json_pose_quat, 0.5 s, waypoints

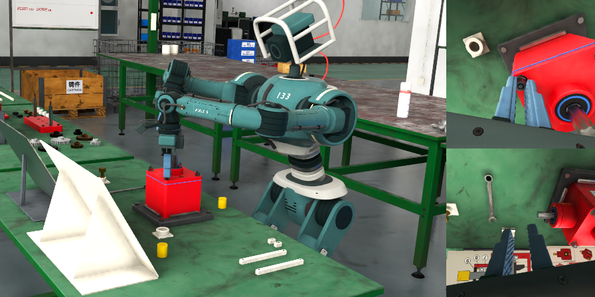R 408 -220 230, 32 12 -94, -32 95 1, 20. L 542 54 159, 0 0 -100, -57 -82 0, 12. Base. Camera 1423 1582 654, -56 -80 -23, -82 56 6
{"right": {"position": [0.408, -0.220, 0.230], "rotation": [0.170, -0.159, 0.972, 0.032], "gripper": 0.020}, "left": {"position": [0.542, 0.054, 0.159], "rotation": [0.000, -0.955, 0.296, 0.000], "gripper": 0.012}, "base": [0.000, 0.000, 0.000]}

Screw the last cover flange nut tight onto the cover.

{"right": {"position": [0.407, -0.220, 0.230]}, "left": {"rotation": [0.000, -0.935, 0.354, 0.000], "gripper": 0.000}}
